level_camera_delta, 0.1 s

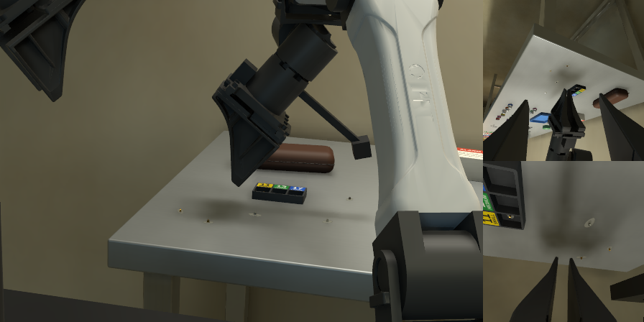R 14 288 965, -62 78 5, -9 -1 -100, 12. L -209 167 873, 57 79 22, -41 4 91, 75. Camera 332, 1 27 96, 100 -5 0

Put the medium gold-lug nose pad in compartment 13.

R477502466500492499499
